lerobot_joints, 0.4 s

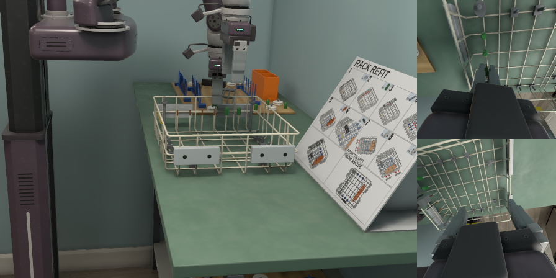R joints 20 11 31 109 0 28 -20, 363 -300 225, 0 0 -100, 0 -100 0, 94. L joints -38 46 20 93 0 21 24, 380 -62 102, 1 0 -100, -26 -97 0, 11. Torso joints 878. Base. Camera 70 -1498 459, 19 93 -31, 98 -18 4
{"right_j1.pos": 20.0, "right_j2.pos": 10.8, "right_j3.pos": 31.4, "right_j4.pos": 109.5, "right_j5.pos": -0.1, "right_j6.pos": 28.4, "right_j7.pos": -20.0, "right_grip.pos": 100, "left_j1.pos": -38.1, "left_j2.pos": 45.7, "left_j3.pos": 20.0, "left_j4.pos": 92.9, "left_j5.pos": -0.4, "left_j6.pos": 20.9, "left_j7.pos": 23.5, "left_grip.pos": 11, "t1.pos": 878.1, "forward.pos": 0.0, "left.pos": 0.0, "turn_left.pos": 0.0}

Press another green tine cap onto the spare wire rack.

{"right_j1.pos": 20.0, "right_j2.pos": 10.8, "right_j3.pos": 31.4, "right_j4.pos": 109.5, "right_j5.pos": -0.1, "right_j6.pos": 28.4, "right_j7.pos": -20.0, "right_grip.pos": 100, "left_j1.pos": -38.2, "left_j2.pos": 48.3, "left_j3.pos": 20.4, "left_j4.pos": 91.1, "left_j5.pos": 0.0, "left_j6.pos": 20.2, "left_j7.pos": 23.5, "left_grip.pos": 0, "t1.pos": 878.1, "forward.pos": 0.1, "left.pos": 0.0, "turn_left.pos": 0.0}
